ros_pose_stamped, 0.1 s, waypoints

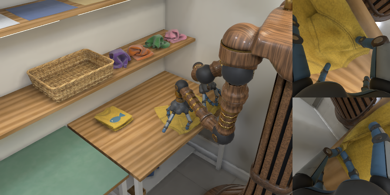R 481 -322 41, -56 -1 -83, 83 1 -56, 0, tips 0 -9 180, 116 0 177, 0 9 179, -116 0 177. L 552 -3 23, 4 0 -100, -100 -1 -4, 125, tips 0 72 179, 146 0 158, 0 -72 179, -146 0 157. Base. Camera -354 1167 1196, 60 -58 -55, -71 -70 -3
right_pose: {position: {x: 0.4806, y: -0.3215, z: 0.0408}, orientation: {x: -0.670, y: -0.681, z: 0.211, w: 0.207}}
right_gripper: {position: 0.0000}
right_thumb: {thumb_x: 0.0000, thumb_y: -0.0088, thumb_z: 0.1798}
right_index: {index_x: 0.1158, index_y: 0.0000, index_z: 0.1774}
right_middle: {middle_x: 0.0000, middle_y: 0.0091, middle_z: 0.1786}
right_ring: {ring_x: -0.1158, ring_y: 0.0000, ring_z: 0.1767}
left_pose: {position: {x: 0.5518, y: -0.0026, z: 0.0232}, orientation: {x: -0.712, y: 0.702, z: -0.015, w: 0.017}}
left_gripper: {position: 0.1250}
left_thumb: {thumb_x: 0.0000, thumb_y: 0.0724, thumb_z: 0.1790}
left_index: {index_x: 0.1460, index_y: 0.0000, index_z: 0.1575}
left_middle: {middle_x: 0.0000, middle_y: -0.0721, middle_z: 0.1789}
left_ring: {ring_x: -0.1460, ring_y: 0.0000, ring_z: 0.1573}
base: {forward: 0.0000, left: 0.0000, turn_left: 0.000}

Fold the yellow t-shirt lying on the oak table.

right_pose: {position: {x: 0.4859, y: -0.3218, z: 0.0367}, orientation: {x: -0.665, y: -0.675, z: 0.228, w: 0.222}}
right_thumb: {thumb_x: 0.0000, thumb_y: 0.0242, thumb_z: 0.1541}
right_index: {index_x: 0.1163, index_y: 0.0000, index_z: 0.1767}
right_middle: {middle_x: -0.0001, middle_y: -0.0348, middle_z: 0.1414}
right_ring: {ring_x: -0.1165, ring_y: 0.0000, ring_z: 0.1772}
left_pose: {position: {x: 0.5512, y: -0.0023, z: 0.0208}, orientation: {x: -0.711, y: 0.702, z: -0.018, w: 0.021}}
left_gripper: {position: 0.1266}
left_thumb: {thumb_x: 0.0000, thumb_y: 0.0742, thumb_z: 0.1787}
left_index: {index_x: 0.1462, index_y: 0.0000, index_z: 0.1579}
left_middle: {middle_x: 0.0000, middle_y: -0.0719, middle_z: 0.1790}
left_ring: {ring_x: -0.1461, ring_y: 0.0000, ring_z: 0.1573}
base: {forward: -0.0003, left: -0.0003, turn_left: 0.000}
